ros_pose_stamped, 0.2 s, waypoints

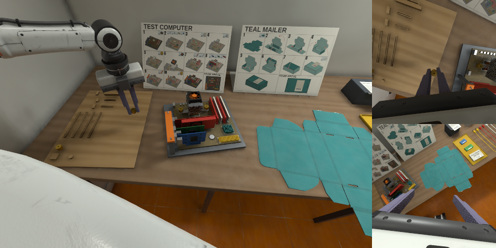R 369 -219 389, 42 3 -91, -34 -92 -19, 128. L 450 382 107, 1 0 -100, 75 -66 0, 18. Base. Camera 141 31 529, 59 26 -77, 40 -92 0
right_pose: {position: {x: 0.3691, y: -0.2186, z: 0.3891}, orientation: {x: -0.957, y: 0.190, z: -0.210, w: 0.055}}
right_gripper: {position: 0.1280}
left_pose: {position: {x: 0.4504, y: 0.3824, z: 0.1069}, orientation: {x: -0.912, y: -0.411, z: -0.004, w: 0.001}}
left_gripper: {position: 0.0183}
base: {forward: 0.0000, left: 0.0000, turn_left: 0.000}

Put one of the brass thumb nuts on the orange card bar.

right_pose: {position: {x: 0.3688, y: -0.2189, z: 0.3892}, orientation: {x: -0.957, y: 0.190, z: -0.210, w: 0.055}}
left_pose: {position: {x: 0.4350, y: 0.3353, z: 0.1219}, orientation: {x: -0.899, y: -0.438, z: 0.000, w: 0.001}}
left_gripper: {position: 0.0128}
base: {forward: 0.0002, left: 0.0000, turn_left: 0.000}
